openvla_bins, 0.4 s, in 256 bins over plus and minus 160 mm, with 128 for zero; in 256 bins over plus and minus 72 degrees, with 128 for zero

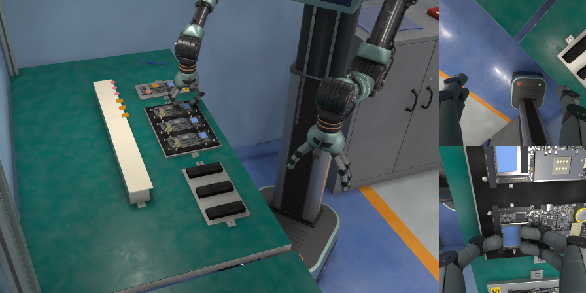R -125 -151 1799, -8 79 60, -93 16 -33, 22, tips 0 -23 130, 12 17 131, -12 17 131. L 249 70 1231, -4 79 61, -87 -33 37, 126, tips 0 75 145, 12 -74 147, -12 -74 147. Base. Camera 1004, 4 -79 -61

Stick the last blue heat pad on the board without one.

128 127 128 128 128 128 44 128 130 128 128 129 128 128 128 128 128 128 128 128 128 128 255 128 128 128 128 128 128 128 128 128 128 128 128
